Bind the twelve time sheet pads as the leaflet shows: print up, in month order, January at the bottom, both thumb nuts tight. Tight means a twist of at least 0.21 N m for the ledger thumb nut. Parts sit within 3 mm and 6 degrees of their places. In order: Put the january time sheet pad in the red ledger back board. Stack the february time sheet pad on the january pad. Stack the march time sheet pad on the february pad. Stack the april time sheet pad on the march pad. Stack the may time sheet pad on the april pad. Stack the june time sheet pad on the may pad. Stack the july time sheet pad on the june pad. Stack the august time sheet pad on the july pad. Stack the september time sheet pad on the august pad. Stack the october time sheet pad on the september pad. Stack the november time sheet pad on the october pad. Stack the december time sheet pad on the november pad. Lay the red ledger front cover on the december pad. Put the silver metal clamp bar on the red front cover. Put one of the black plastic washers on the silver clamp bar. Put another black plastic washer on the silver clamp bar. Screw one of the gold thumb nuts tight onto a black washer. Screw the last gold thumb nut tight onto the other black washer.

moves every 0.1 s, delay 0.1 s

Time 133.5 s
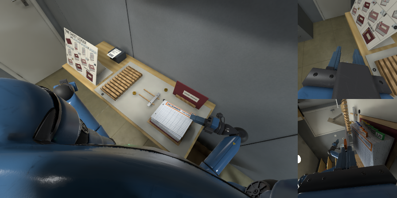C559 R561653309414517548514598489004e552654227 L379637357450558565586521547036e447653270 E517560

R500510499502500503500
R500515499502500503500
R500517499502500503500
R500514499502500503500
R500510500502500503500
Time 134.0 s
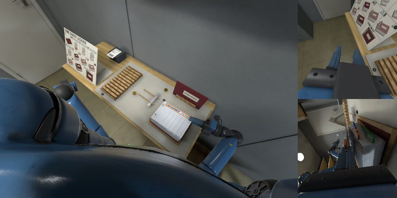C559 R561660308414511549509599493004e552654227 L379637357450558565586521547036e447653270 E517560

R500505500
hold
hold
R500500500500500500520
hold
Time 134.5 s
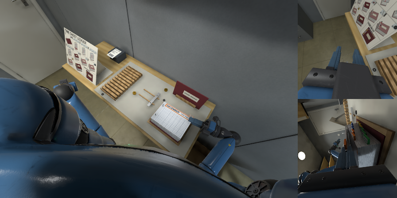C559 R561662308413509549507600494004e552654227 L379637357450558565586521547036e447653270 E517560

hold
hold
hold
R500499499
R501499499
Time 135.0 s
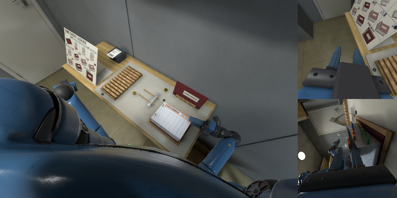C559 R561662309413509549507600494024e552654227 L379637357450558565586521547036e447653270 E517560

R507498495500503500500
R514497491500506500500
R517492490500507500500
R519485493500506500500
R518475500
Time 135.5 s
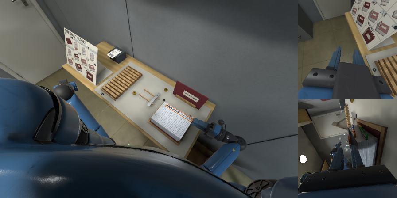C559 R567659305418510556507600493024e550653226 L379637357450558565586521547036e447653270 E517560

R515466506501501499500
R516463512506500496500
R518466516512499492500
R516478517519498486500
R514491517524498482500
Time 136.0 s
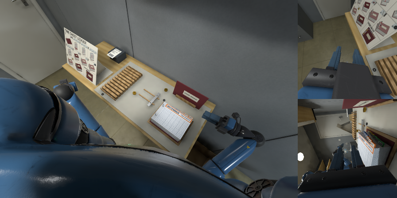C559 R577642310419510558517598506024e558654232 L379637357450558565586521547036e447653270 E517560

R513497517526498481500
R513498518527499481500
R513498518527499481500
R513498517526498481500
R513498517526498480500
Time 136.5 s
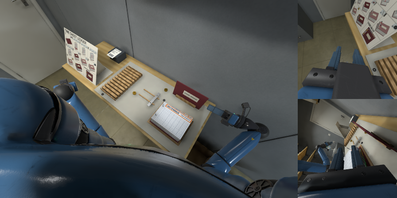C559 R584640320421510561548571551024e566653238 L379637357450558565586521547036e447653270 E517560

R513497517527498480500
R513497517526499481500
R512498517525499482500
R510499515522499484500
R507501513517499487500
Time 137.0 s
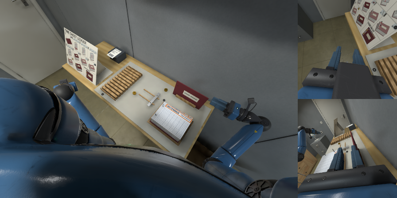C559 R591639329423509563563519575024e574651244 L379637357450558565586521547036e447653270 E517560

R500507511511499491500
R494512511506500495500
R490515510
R489515508
R490514507500500500500
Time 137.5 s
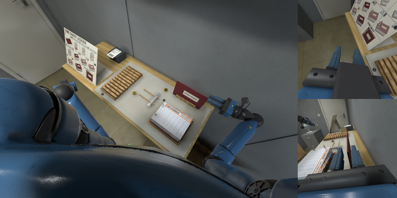C559 R589645335423509563564500577024e575650246 L379637357450558565586521547036e447653270 E517560

R492512506
R496507504
hold
hold
hold
R500499499500500500476
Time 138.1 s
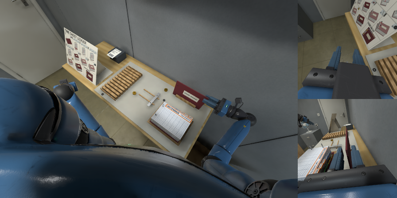C559 R586649337423509563563500577024e573650246 L379637357450558565586521547036e447653270 E517560

hold
hold
R500500500
hold
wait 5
R500490500
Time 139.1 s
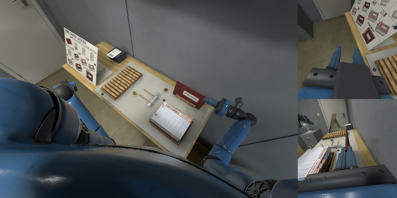C559 R586649337423509563563500577004e573650246 L379637357450558565586521547036e447653270 E517560

R500479500
R500467500
R499459499500500502500
R496462495494500505500
R493472491488501509500
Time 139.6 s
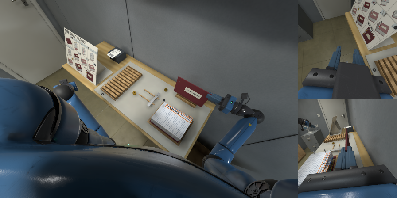C559 R586636337423509563564501577004e575650248 L379637357450558565586521547036e447653270 E517560

R489486487482502514500
R486498484477502518500
R485503482474502519500
R485504481473502519500
R485504482473503519500
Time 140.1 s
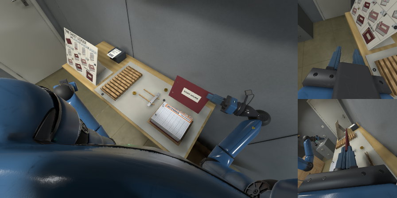C559 R580630330422512562560545567004e571651244 L379637357450558565586521547036e447653270 E517560

R485505482473503519500
R485505481473502519500
R485504481473502520500
R485504482473502519500
R486504483475502518500
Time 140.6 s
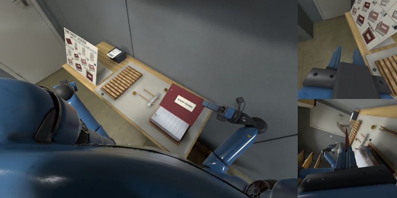C559 R572632320420514559536589528004e563653236 L379637357450558565586521547036e447653270 E517560

R487508484479502515500
R489513486483501512500
R491518489489501508500
R493522491495501504500
R494524493498500502500
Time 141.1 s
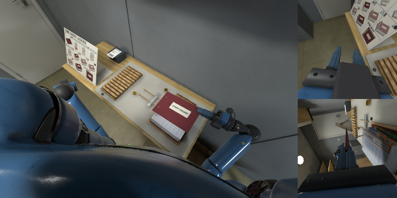C559 R565638312418514556513599493004e555654230 L379637357450558565586521547036e447653270 E517560

R495524494
R496520495
R497516496
R499512498
R500509500500500501500
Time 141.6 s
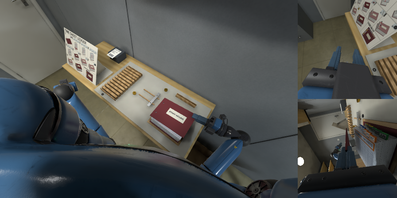C559 R562650309418514556511599491004e550653225 L379637357450558565586521547036e447653270 E517560

R500507500
R500506500
R500504500
hold
hold
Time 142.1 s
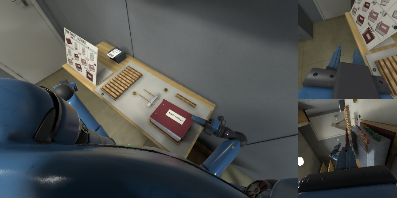C559 R562654309418514556511599491004e549653225 L379637357450558565586521547036e447653270 E517560

hold
R500506499501500502500
R500512499502500503500
R500513499502500503500
R500512500501500502500
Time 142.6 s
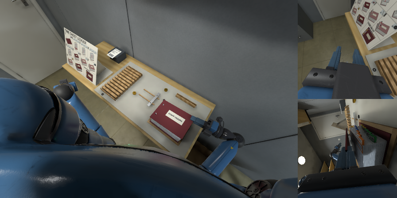C559 R562658309418511556508599493004e549653225 L379637357450558565586521547036e447653270 E517560

R500507500
hold
hold
hold
R500499499501500500520
hold
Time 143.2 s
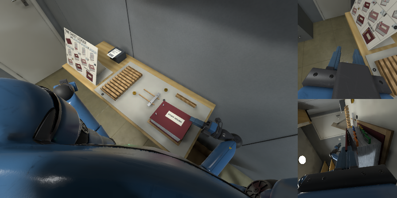C559 R562661309418510556508600494004e549653225 L379637357450558565586521547036e447653270 E517560

hold
R500500500
hold
hold
R504499498500502500500
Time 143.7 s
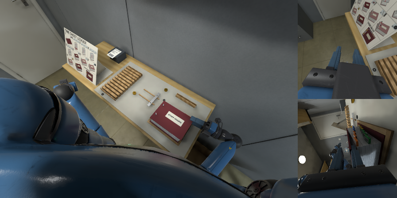C559 R562661309418509556508600494024e549653225 L379637357450558565586521547036e447653270 E517560

R511498493500505500500
R515497489500506500500
R516497489500506500500
R512498492500505500500
hold
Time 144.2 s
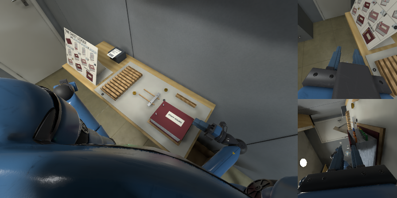C559 R568660305423510563507600494024e547653224 L379637357450558565586521547036e447653270 E517560

hold
hold
hold
hold
R500496500e500497500 L500496500e500497500
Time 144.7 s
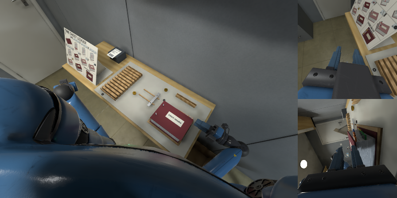C559 R569660304424510564507600494024e546653224 L379637357450558565586521547036e447653270 E517560

R500490500e500491500 L500490500e500491500
R500484500e500484500 L500484500e500484500
R500479500e500480500 L500478500e499480501
R500474499e500479500 L500474500e498479503
R500476499e500480500 L500476500e499479502
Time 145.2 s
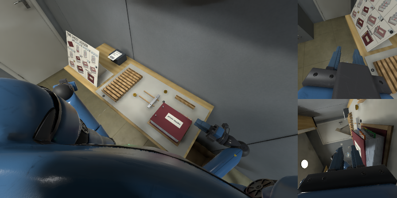C559 R569659304424510564507600493024e546654224 L379636357450558565586521547036e446654270 E517560

R500478500e500480500 L500478500e499480501
R500480500e500480500 L500480500e500480500
R500481500e500480500 L500481500e501480499
R500481500e500480500 L500481499e501480499
R500480500e500480500 L500480499e500480500
